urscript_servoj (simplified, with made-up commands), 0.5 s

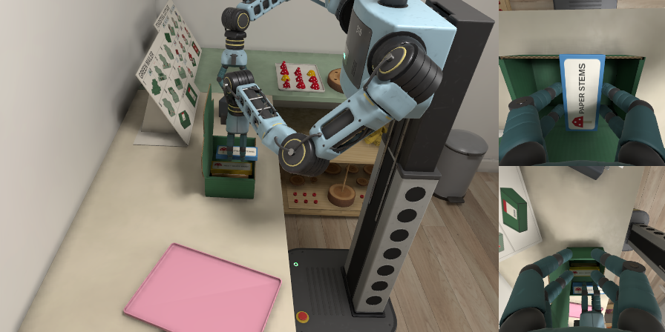R joints 103 70 -117 116 95 -67 -135, 419 -258 963, 1 18 -98, -100 3 0, 25, tips 19 -21 131, 19 21 131, -19 21 131, -19 -21 131. L joints 36 1 -59 87 32 -105 -30, 399 -40 867, -1 1 -100, 4 100 1, 49, tips 19 33 131, 19 -33 131, -19 -33 131, -19 33 131. Torso joints 760. Base. Camera 403 960 1558, -3 -80 -60, -100 1 5
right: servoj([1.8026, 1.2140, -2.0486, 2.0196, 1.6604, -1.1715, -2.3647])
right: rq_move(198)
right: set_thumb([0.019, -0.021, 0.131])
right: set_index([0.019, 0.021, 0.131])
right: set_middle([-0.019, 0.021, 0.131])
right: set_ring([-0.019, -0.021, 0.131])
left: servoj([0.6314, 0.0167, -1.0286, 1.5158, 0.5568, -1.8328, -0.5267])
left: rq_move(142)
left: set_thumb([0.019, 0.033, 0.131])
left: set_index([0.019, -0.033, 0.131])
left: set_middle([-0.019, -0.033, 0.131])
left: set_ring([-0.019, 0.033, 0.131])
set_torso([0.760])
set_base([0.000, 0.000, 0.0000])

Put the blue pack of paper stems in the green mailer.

right: servoj([1.8021, 1.2145, -2.0485, 2.0190, 1.6615, -1.1707, -2.3661])
right: set_middle([-0.019, 0.022, 0.131])
left: servoj([0.6459, -0.0293, -1.0379, 1.4527, 0.5450, -1.8021, -0.5243])
left: rq_move(176)
left: set_thumb([0.019, 0.025, 0.130])
left: set_index([0.019, -0.020, 0.129])
left: set_middle([-0.019, -0.020, 0.129])
left: set_ring([-0.019, 0.020, 0.129])
